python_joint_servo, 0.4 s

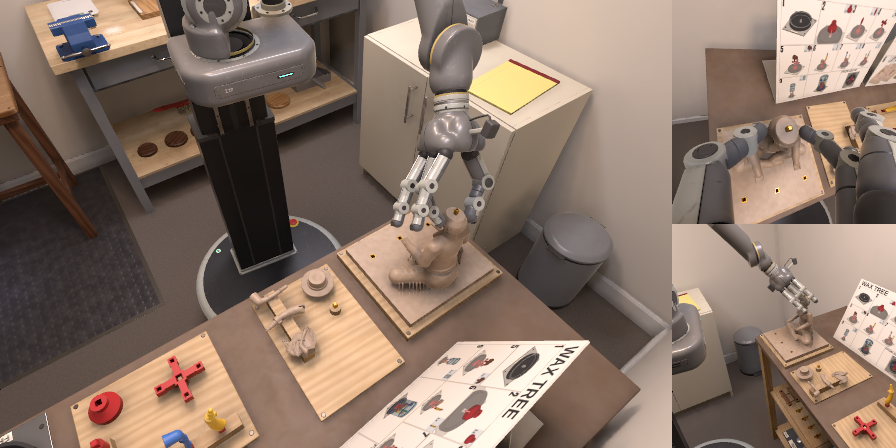R joints -76 43 -44 117 139 -17 7, 597 233 217, 63 -25 -74, -14 -97 21, 43, tips 0 -35 176, 30 96 176, 0 31 178, -30 98 175. Torso joints 919. Camera 950 -168 774, -58 28 -76, 44 90 -1
arm.servo_j([-1.329, 0.752, -0.760, 2.048, 2.418, -0.300, 0.124])
arm.gripper.move(0.043)
arm.move_thumb(0.000, -0.035, 0.176)
arm.move_index(0.030, 0.096, 0.176)
arm.move_middle(0.000, 0.031, 0.178)
arm.move_ring(-0.030, 0.098, 0.175)
torso.move(0.919)

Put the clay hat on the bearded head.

arm.servo_j([-1.487, 0.660, -0.850, 2.181, 2.384, -0.319, 0.200])
arm.gripper.move(0.053)
arm.move_thumb(0.000, -0.039, 0.176)
arm.move_index(0.030, 0.123, 0.158)
arm.move_middle(0.000, 0.038, 0.178)
arm.move_ring(-0.030, 0.122, 0.159)
